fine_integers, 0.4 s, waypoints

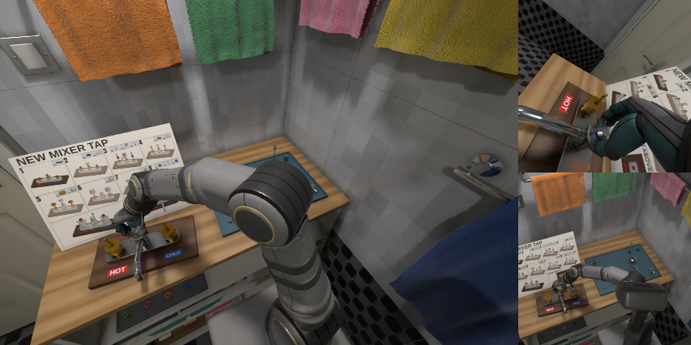R 434 296 103, -1 -1 -100, 52 85 -1, 24, tips 12 22 104, 20 58 105, 5 58 105. Base. Camera 13 123 623, 65 -32 -69, -45 -90 0
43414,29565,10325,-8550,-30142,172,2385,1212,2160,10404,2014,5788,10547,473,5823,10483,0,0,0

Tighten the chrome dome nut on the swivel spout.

43335,29582,10262,-18993,-24947,96,882,1532,4179,9745,1812,4542,10146,448,4881,10124,2,8,1
